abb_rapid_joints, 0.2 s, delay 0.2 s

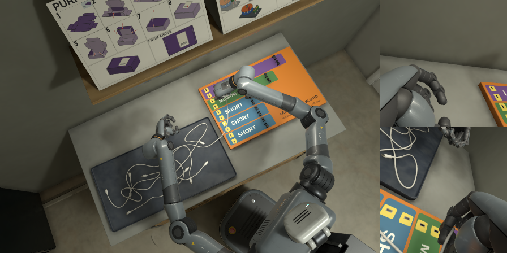R joints 30 65 -18 92 85 -69 -32, 622 -359 80, 6 -5 -100, 66 75 0, 0, tips 14 50 104, 24 42 105, 6 45 64, -14 43 56. L joints 71 23 -52 58 94 -51 36, 703 -98 118, -36 -68 -64, -93 33 18, 9, tips 18 -29 107, 26 -64 109, 6 -43 74, -13 -40 66. Torso joints 591. Base. Camera 327 151 1508, 22 -19 -96, -78 -62 -5
T_ROB_R: MoveAbsJ [30.4,64.8,-18.3,92.5,85.4,-68.6,-31.9], vmax, fine, tool0;
T_ROB_R: g_MoveTo 0.0;
T_ROB_R: Set_thumb [13.6,50.0,103.8];
T_ROB_R: Set_index [23.6,42.1,104.8];
T_ROB_R: Set_middle [5.6,44.8,63.5];
T_ROB_R: Set_ring [-13.6,42.8,56.0];
T_ROB_L: MoveAbsJ [70.6,23.3,-52.0,58.5,93.9,-51.0,35.9], vmax, fine, tool0;
T_ROB_L: g_MoveTo 8.5;
T_ROB_L: Set_thumb [17.5,-28.8,107.4];
T_ROB_L: Set_index [25.5,-64.2,108.9];
T_ROB_L: Set_middle [5.6,-43.5,74.3];
T_ROB_L: Set_ring [-13.1,-40.3,66.5];
Set_torso [590.8];
Set_base [0.0,0.0,0.0];

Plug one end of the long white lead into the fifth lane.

T_ROB_R: MoveAbsJ [18.5,70.9,-14.0,107.7,85.9,-63.7,-25.1], vmax, fine, tool0;
T_ROB_R: Set_thumb [20.3,59.9,97.6];
T_ROB_R: Set_index [22.6,32.7,97.2];
T_ROB_R: Set_middle [5.6,44.8,63.4];
T_ROB_R: Set_ring [-13.5,42.9,55.9];
T_ROB_L: MoveAbsJ [70.6,23.3,-52.0,58.5,93.9,-51.0,36.0], vmax, fine, tool0;
T_ROB_L: g_MoveTo 8.2;
T_ROB_L: Set_thumb [17.6,-28.7,107.4];
T_ROB_L: Set_index [25.4,-64.3,108.9];
T_ROB_L: Set_middle [5.6,-43.6,74.0];
T_ROB_L: Set_ring [-13.2,-40.2,66.6];
Set_base [-0.1,0.0,0.0];
